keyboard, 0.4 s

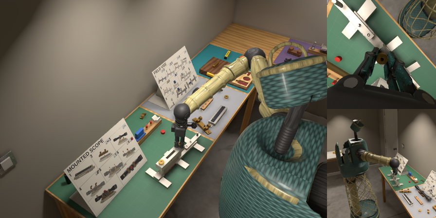R 98 1207 1077, -1 100 1, -15 0 -99, 26. Base. Camera 1347, 1 66 75, 100 -1 0

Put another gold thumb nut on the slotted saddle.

> d1 r1 w2 e44 x25
